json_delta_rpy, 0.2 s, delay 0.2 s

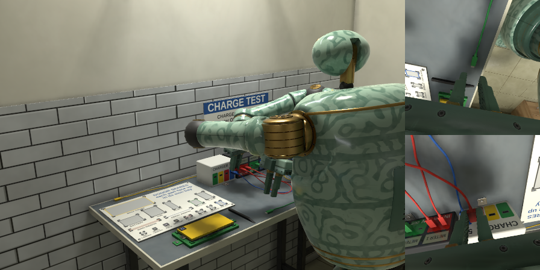R 567 66 79, 26 3 -96, -14 99 0, 15. L 299 104 75, -3 28 -96, -99 -12 -1, 22. Base. Camera -650 896 604, 84 -48 -26, -50 -87 -3

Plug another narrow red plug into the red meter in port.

{"right": {"position": {"x": 0.9, "y": -0.2, "z": -2.1}, "grip": 0.00}}
